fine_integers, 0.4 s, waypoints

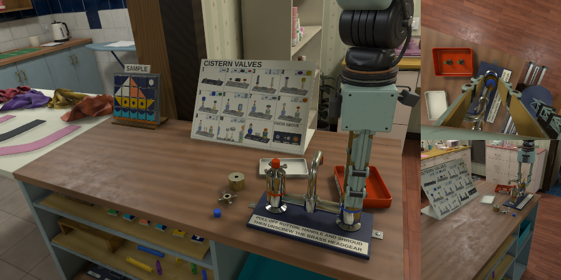R 745 -313 972, 0 0 -100, -99 -16 0, 45. Camera 141 -331 1399, 77 45 -46, 46 -88 -10
74533,-31278,97202,23954,-20314,-10,4527

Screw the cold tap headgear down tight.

74548,-31242,97177,27619,-14944,-10,4531
